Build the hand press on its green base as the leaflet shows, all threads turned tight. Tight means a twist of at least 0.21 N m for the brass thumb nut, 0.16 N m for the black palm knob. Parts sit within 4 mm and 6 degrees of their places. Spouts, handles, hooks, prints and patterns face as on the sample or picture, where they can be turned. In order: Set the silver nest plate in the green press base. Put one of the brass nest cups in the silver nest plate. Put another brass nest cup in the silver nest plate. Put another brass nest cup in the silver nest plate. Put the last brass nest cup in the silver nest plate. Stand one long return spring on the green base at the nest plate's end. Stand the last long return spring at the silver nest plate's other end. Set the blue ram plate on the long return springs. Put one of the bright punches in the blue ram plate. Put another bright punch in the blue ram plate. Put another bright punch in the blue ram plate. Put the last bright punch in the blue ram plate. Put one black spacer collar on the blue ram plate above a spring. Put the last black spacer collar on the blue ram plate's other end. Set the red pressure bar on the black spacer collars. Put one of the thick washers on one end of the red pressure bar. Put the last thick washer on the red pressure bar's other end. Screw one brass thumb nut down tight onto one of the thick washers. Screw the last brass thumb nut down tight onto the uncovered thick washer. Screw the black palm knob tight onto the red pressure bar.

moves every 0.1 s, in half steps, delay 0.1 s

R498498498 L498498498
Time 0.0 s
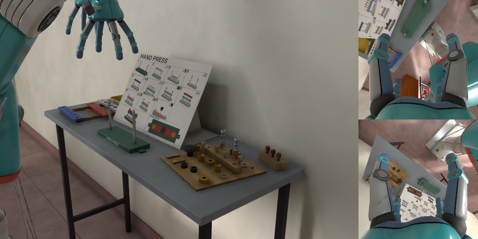C519 R457536482500600499449501586126t500427623i572500623m500572623r428500623e435503416 L428529563500600500551500414126t500573623i573500623m500427623r427500623e360492582

R498492498e510504500 L498492498e505502513
R498476498e522504500 L498476498e514502532
R498462498e529496503 L498460500e522496539
R498452498e527488505 L498450500e522490532
R500446498e526484509 L498446498e522488522
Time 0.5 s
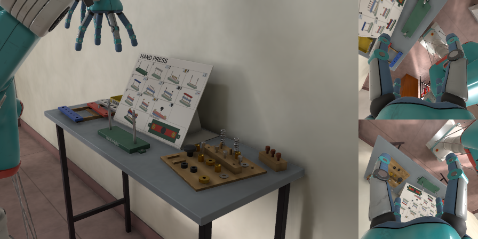C519 R457527482500600499449500586126t500427623i572500623m500572623r428500623e441502417 L428520562500600500551500414126t500573623i573500623m500427623r427500623e364491589

R500450498e524482510 L500452498502500500500e521488516
R500460500e522484508 L500460500e519488517
R500472500e521488504 L500472500e518490519
R500486500e519500505 L500488500e515502517
Re511506504 Le510508510
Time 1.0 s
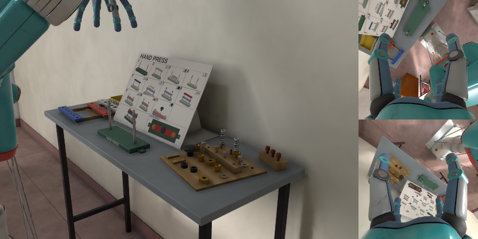C519 R457519482500600500449500586126t500427623i572500623m500572623r428500623e447499419 L428513562500600501551500414126t500573623i573500623m500427623r427500623e369489593

hold
hold
hold
B500500499
B500500491
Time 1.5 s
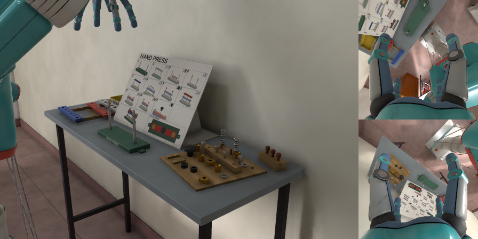C519 R457519482500600499450500586126t500427623i572500623m500572623r428500623e447500419 L428513562500600501550500414126t500573623i573500623m500427623r427500623e370489594

B500500475
B500500457
R497498494 L497496494 B500498445
R499498496 B500496440
B500495438
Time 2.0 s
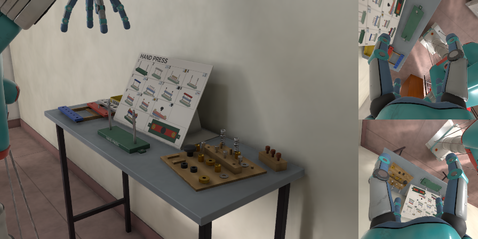C519 R452519465500600499464500593126t500427623i572500623m500572623r428500623e432500405 L436513550500600501536500407126t500573623i573500623m500427623r427500623e383489590

B500493443
B500491456
B501489471
B502488486
R500498502 L498496502 B510487497
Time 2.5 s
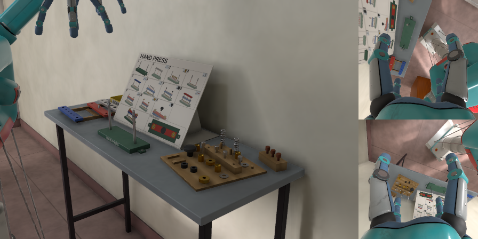C519 R445519452500600500477500597126t500427623i572500623m500572623r428500623e417500395 L442513537500600501523501403126t500573623i573500623m500427623r427500623e395489584

B524487500
B539487515
B550489522
L509502506498500502500 B556490523
B555491523
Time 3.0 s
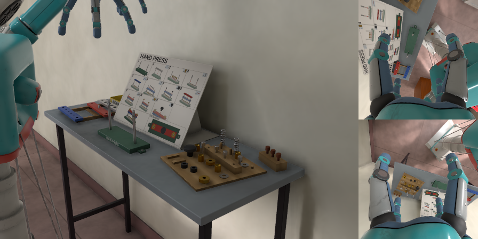C519 R467520453499600499481501598126t500427623i572500623m500572623r428500623e433500396 L467513539500600500519500402126t500573623i573500623m500427623r427500623e418489587

R493496497 L493496495 B549492523
B540492523
B526492524
B512492527
B505493529
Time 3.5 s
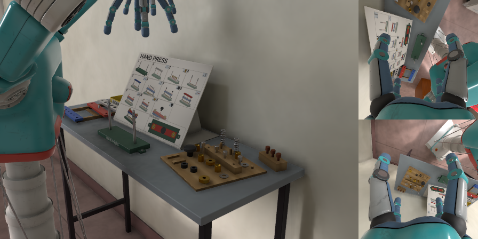C519 R482519460499600499476500597126t500427623i572500623m500572623r428500623e453500401 L477513545500600500523500403126t500573623i573500623m500427623r427500623e431489591

B503495530
L502498500 B503496543
R505500503 B503496555
B502497564
L496498501 B502499568
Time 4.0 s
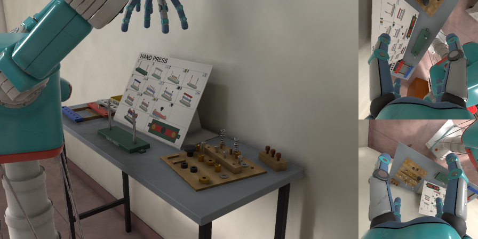C519 R490519478500600499458500591126t500427623i572500623m500572623r428500623e472500414 L470513561500600500541500409126t500573623i573500623m500427623r427500623e417489597

B502502567
R500498502 B502504566
L500498502 B502506560
B501508548
B501510533
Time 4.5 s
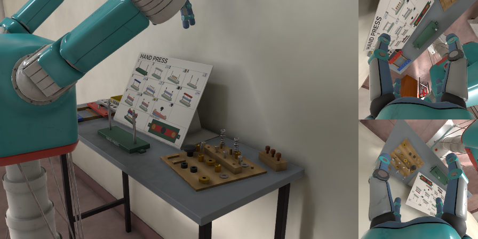C519 R496519502500600499440501580126t500427623i572500623m500572623r428500623e492500436 L458513578500600500560500420126t500573623i573500623m500427623r427500623e398489602

R499498496 B501511520
R499498496 L500496498
L499496496
hold
R498496498
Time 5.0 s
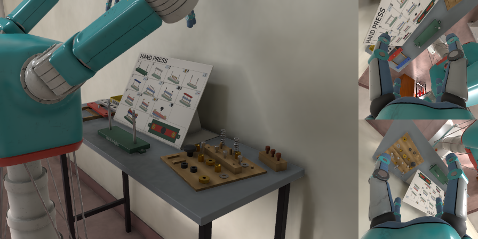C519 R496519503500600499438500579126t500427623i572500623m500572623r428500623e495500440 L457513579500600500562500421126t500573623i573500623m500427623r427500623e395489602

hold
hold
hold
hold
hold
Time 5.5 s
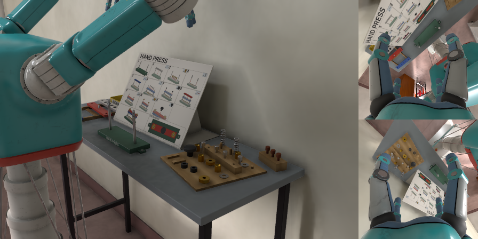C519 R496519504500600499438500579126t500427623i572500623m500572623r428500623e495500440 L457513579500600500562500421126t500573623i573500623m500427623r427500623e395489602

R506504499500492500500 L495504507500498500500t500497500i496500500m500503500r504500500 B500500500
R512512500500482500500e499502494 L491514516500496500500t500488500i488500500m500512500r512500500e483498517
R525524501500470500500e500506492 L484528532500490500500t500488500i488500500m500512500r512500500e469496532
R537534503500456500500e509516492 L478540545500486500500t500490500i489500500m500511500r511500500e464506545
R549548503500438500500 L475554560500484500500t500493500i489500500m500511500r511500500
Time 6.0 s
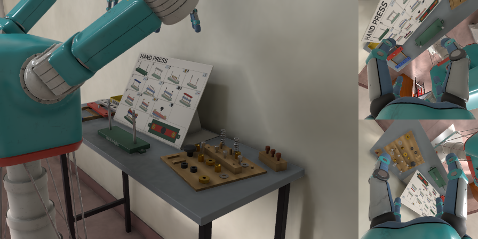C519 R503526504500600499418500557126t500427623i572500623m500572623r428500623e496501439 L453521588500600500568500427105t500559623i559500623m500441623r441500623e389490609

R560558505502426500500 L470562569500480500500t500495500i489500500m500511500r511500500
R564562504502422500500 L469566571500478500500t500495500i489500500m500511500r511500500
R564562504502422500500 L467566571500480500500t500494500i489500500m500511500r511500500
R566562504500420498500 L466564569500480500500t500493500i489500500m500511500r511500500
R566562504500418498500 L469564571500480500500t500492500i495500500m500505500r505500500
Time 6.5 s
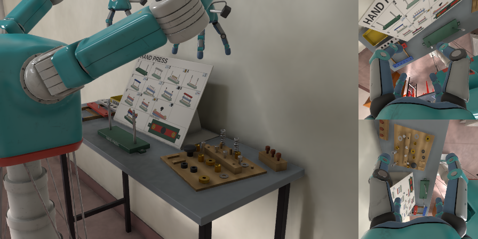C519 R522544505500600499401500486126t500427623i572500623m500572623r428500623e502512439 L445540608500600500581500441080t500550624i543500624m500457624r457500624e377498626

R564562504502420500500e513528506 L469564571500480500500t500491500i496500500m500505500r504500500
R564564502502420500500 L467566571500480500500t500491500
R564562502502420498500 L466564569500480500500t500499500i492500499m500508499r508500499
R564562504502420498500 L469564571500480500500t500492498i483500496m500517496r517500496
R564562504502420498500 L469564571500480500500t500498500i500500499m500499500r500500499
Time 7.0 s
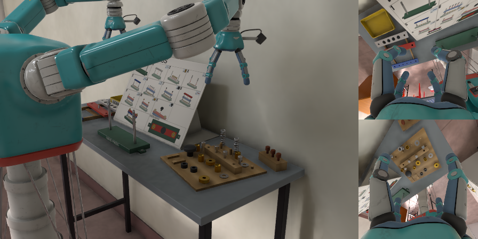C519 R538561506499600500432500427126t500427623i572500623m500572623r428500623e506521442 L438557626500600500590500456063t500542623i535500623m500465623r465500623e366507636

R562560505502422498500 L468566569502480500500t500498500i505500501r495500501
R553550502500434498500 L468568567502480500500
R543540502500446498500 L469568565500480500500
R529526503502462498500 L473572560500482500500
R516514501502478500500 L475578553500486498500
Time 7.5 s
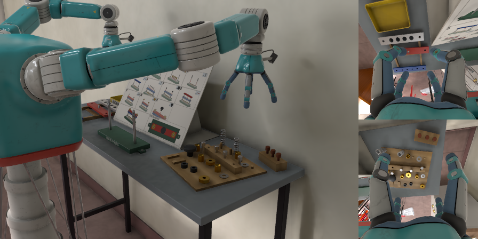C519 R552575507500600500482500402126t500427623i572500623m500572623r428500623e509528448 L430577645500600500597500474066t500540623i539500623m500460623r461500623e357517642

R506504499500488500500 L480578543500488498500
L486576531502490500500e498528509
L490572520502494500500e505524507
L494566511500496500500
L495548505
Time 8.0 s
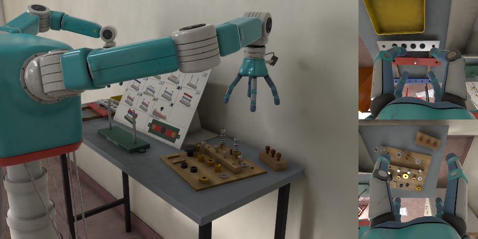C519 R553576507500600500487500401126t500427623i572500623m500572623r428500623e509528449 L426600653500600500598500482066t500540623i540500623m500460623r461500623e356525645

L498528500
L500510498
L498502498
hold
hold
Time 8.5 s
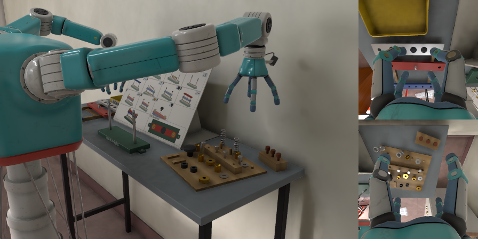C519 R553576507500600500487500401126t500427623i572500623m500572623r428500623e509528449 L426603654500600500598500482066t500540623i540500623m500460623r461500623e357527645

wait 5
R498494498 L498494498
L498492498
hold
hold
hold
L498508500t500502500i503500500m500498500r497500500
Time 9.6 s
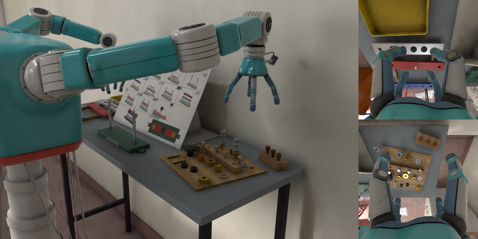C519 R553575507500600500487500401126t500427623i572500623m500572623r428500623e509528449 L426602654500600500598500482066t500540623i540500623m500460623r460500623e357527645

L498520500
L496536503t500502500i502500500r498500500
L495548505
L495552505
R498496498 L496548503
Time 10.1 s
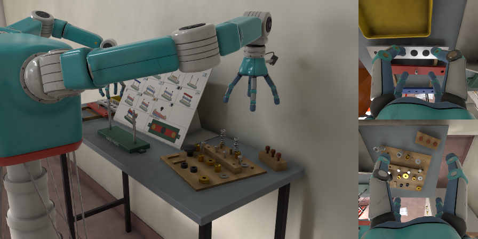C519 R553575507500600500487500401126t500427623i572500623m500572623r428500623e509528449 L425612655500600500598500482070t500542623i542500623m500458623r458500623e358532646

L498536500502502500500
L498526500
L498520500
L498514498
L500506498
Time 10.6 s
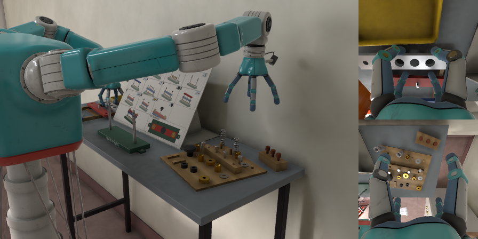C519 R553575507500600500487500401126t500427623i572500623m500572623r428500623e509528449 L425621655500600500598500481070t500542623i542500623m500458623r458500623e360536646

hold
hold
Lt500496500i496500500m500504500r504500500
Lt500488500i488500500m500512500r512500500
Lt500488500i488500500m500512500r512500500
Lt500497499i497500499m500503499r503500499
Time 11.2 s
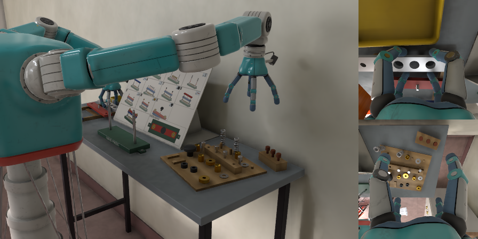C519 R553575507500600500487500401126t500427623i572500623m500572623r428500623e509528449 L425622655500600500598500481054t500533623i533500623m500466623r466500623e360537646

Lt500493498i490500497m500511497r511500497
Lt500484493i477500490m500524490r524500490
Lt500475489i466500483m500534483r534500483
Li468500484
Li469500485m500531485r532500485
Lt500478491r531500485
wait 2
R496504501500504500500t500508500i492500500m500492500r508500500 L498486498
R495512505502510500500t500512500i488500500m500488500r512500500 L498472498
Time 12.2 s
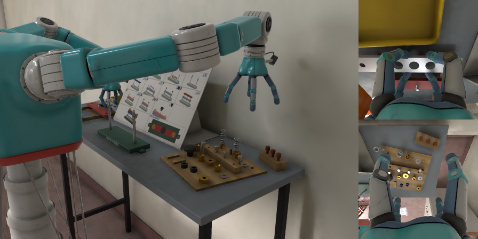C519 R553575507500600500487500401126t500428623i572500623m500572623r428500623e509528449 L425622655500600500598500481048t500531622i531500622m500469622r469500622e360536646

R492526514502518500500t500511500i489500500m500489500r511500500 L500454500
R488538521504526501500t500509499i490500499m500490499r510500499 L500436500
R483554528504534501500t500506500i490500500m500490500r510500500 L498418498e487458494
R482564532505540503500t500505500i489500500m500489500r511500500e504522511 L497404496e484454493
R484566532505538503500t500505500i488500500m500488500r512500500 L501398486e488458492
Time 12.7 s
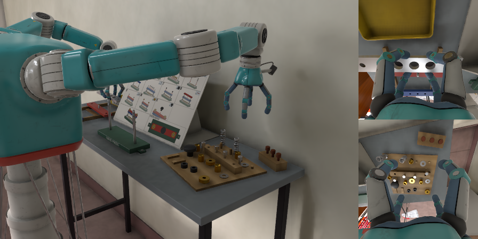C519 R550587513499600503464502407098t500443623i555500623m500555623r445500623e511533451 L425606655500600500598500481048t500531622i531500622m500469622r469500622e356527645

R484564525504530501500t500506500i489500500m500489500r511500500 L507402472e492456489
R489558516504522501500t500508500i489500500m500489500r511500500 L513420449
R494548509502514502500t500508500i488500500m500488500r512500500 L519440427500498500500
R497534505502506500500t500509500i488500500m500488500r512500500 L524462412
R498520502t500508500i488500500m500488500r512500500 L527476405500498500500
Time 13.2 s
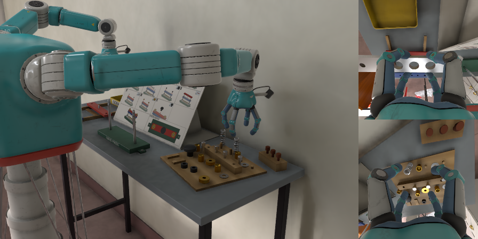C519 R547603518498600506444504417071t500454623i538500624m500538624r462500624e511540453 L429585642500600501598500482048t500531622i531500622m500469622r469500622e357518642

R500508498t500511500i487500500m500487500r513500500 L528482401
R498500498500500500500t500512500i488500500m500488500r512500500 L528482401500498500500e546478483
Rt500512500i494500500m500494500r506500500 L526482401
Rt500513500i495500500m500495500r505500500 L527484403500498500500
Rt500503499i494500498m500494498r506500498 L527484403
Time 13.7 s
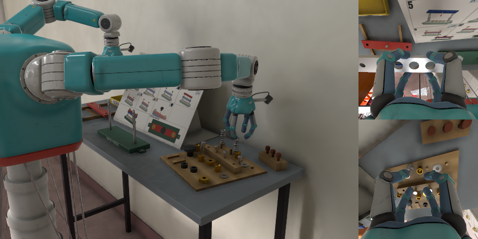C519 R547605519499600507443505418040t500470623i523500624m500523624r477500624e512540453 L436581615500600501599500484048t500531622i531500622m500469622r469500622e370513638

Rt500509496i483500493m500483493r517500493 L527482403
Rt500502499i498500499m500498499r502500499 L526482401500498500500
Rt500509498i492500497m500492497r508500497 L529482403e563478458
Rt500499502i508500503m500508503r492500503 L527484403e562478452
Rt500499501i503500501m500503501r497500501 L527484403500498500500
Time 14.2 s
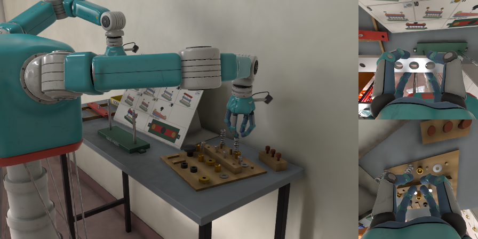C519 R547605519499600507443505418020t500480621i514500620m500514620r486500620e512540453 L444577588500600501599500485048t500531622i531500622m500469622r469500622e387508627

Rt500498502i508500503m500508503r492500503 L527484403
L527484405
L523490414500498500500
L519498429
L512506455
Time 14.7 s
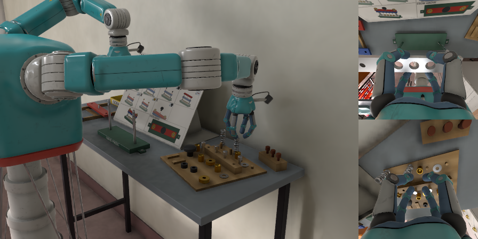C519 R547605518499600507443505418030t500478623i521500623m500521623r479500623e512540453 L451575561500600501599500487048t500531622i531500622m500469622r469500622e402506612

L506510477
L500506492
hold
hold
hold
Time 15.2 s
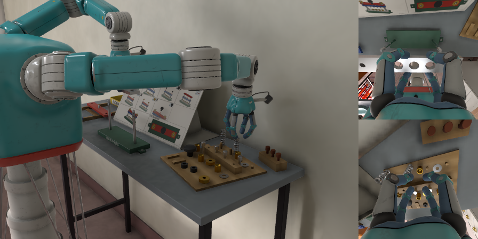C519 R547605519499600507443505418030t500478623i521500623m500521623r479500623e512540453 L452576558500600500599500487048t500531622i531500622m500469622r469500622e404506610

hold
L500508498
L500522498
L500540498
L502550498
L502546498
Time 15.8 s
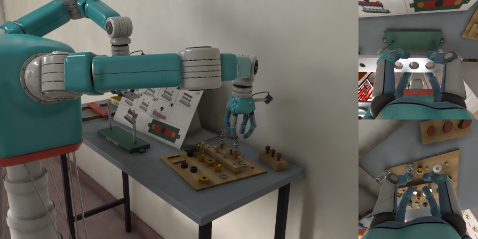C519 R547605519499600507443505418030t500478623i521500623m500521623r479500623e512540453 L452584558500600500599500487048t500531622i531500622m500469622r469500622e406511610

L500532500
L498520498e506506497
L498514498
L500512498i469501485r531501485
L498514498i469501485r531501485
